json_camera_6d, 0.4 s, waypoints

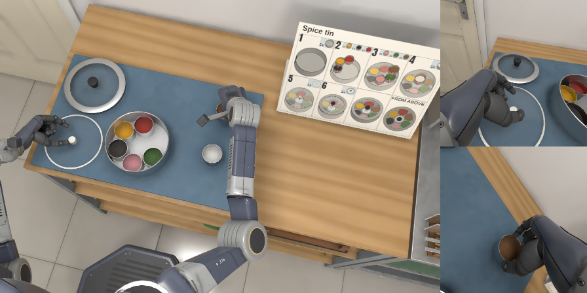R 18 -111 1259, -1 32 95, -24 -92 31, 34, tips 15 13 125, 15 80 125, 6 43 68, -10 40 60, -21 40 54. L -451 -38 1203, 69 16 71, 12 94 -32, 22, tips 15 -21 125, 15 -73 126, 6 -43 75, -9 -40 66, -22 -39 60. Base. Camera 1212, 0 -32 -95
{"right": {"position": [0.018, -0.111, 1.259], "rotation": [-0.972, 0.223, -0.080, -0.237, -0.921, 0.308], "gripper": 0.034, "thumb": [0.015, 0.013, 0.125], "index": [0.015, 0.080, 0.125], "middle": [0.006, 0.043, 0.068], "ring": [-0.010, 0.040, 0.060], "little": [-0.021, 0.040, 0.054]}, "left": {"position": [-0.451, -0.038, 1.203], "rotation": [0.717, -0.303, -0.628, 0.117, 0.940, -0.321], "gripper": 0.022, "thumb": [0.015, -0.021, 0.125], "index": [0.015, -0.073, 0.126], "middle": [0.006, -0.043, 0.075], "ring": [-0.009, -0.040, 0.066], "little": [-0.022, -0.039, 0.060]}, "base": [0.000, 0.000, 0.000]}

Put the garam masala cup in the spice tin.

{"right": {"position": [0.018, -0.111, 1.257], "rotation": [-0.972, 0.223, -0.080, -0.236, -0.922, 0.308], "gripper": 0.019, "thumb": [0.015, 0.025, 0.123], "index": [0.016, 0.068, 0.124], "middle": [0.006, 0.043, 0.065], "ring": [-0.010, 0.041, 0.057], "little": [-0.021, 0.041, 0.052]}, "left": {"position": [-0.451, -0.038, 1.203], "rotation": [0.717, -0.304, -0.628, 0.117, 0.940, -0.321], "gripper": 0.021, "thumb": [0.015, -0.021, 0.125], "index": [0.015, -0.072, 0.125], "middle": [0.006, -0.043, 0.074], "ring": [-0.010, -0.041, 0.066], "little": [-0.021, -0.039, 0.060]}, "base": [0.000, 0.000, 0.000]}
